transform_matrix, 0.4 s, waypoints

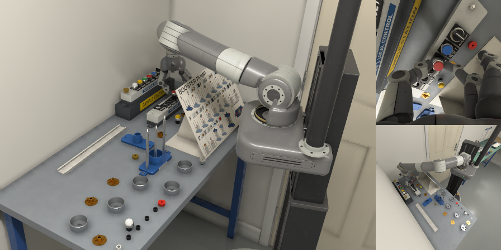R 492 -494 953, -7 0 -100, -98 -19 7, 22, tips 0 -24 175, 30 95 176, 0 21 177, -30 95 176. Base. Camera 139 1292 1903, 13 -84 -53, -98 -19 6
matrix: 0.192 -0.979 -0.073 0.492 -0.981 -0.192 0.003 -0.494 -0.017 0.071 -0.997 0.953; gripper: 0.022; thumb: 0.000 -0.024 0.175; index: 0.030 0.095 0.176; middle: 0.000 0.021 0.177; ring: -0.030 0.095 0.176
base: 0.000 0.000 0.000

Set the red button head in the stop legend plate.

matrix: 0.192 -0.979 -0.072 0.492 -0.981 -0.193 0.002 -0.494 -0.016 0.070 -0.997 0.947; gripper: 0.008; thumb: 0.000 -0.015 0.173; index: 0.030 0.094 0.176; middle: 0.000 0.008 0.172; ring: -0.030 0.094 0.176
base: 0.000 0.000 0.001
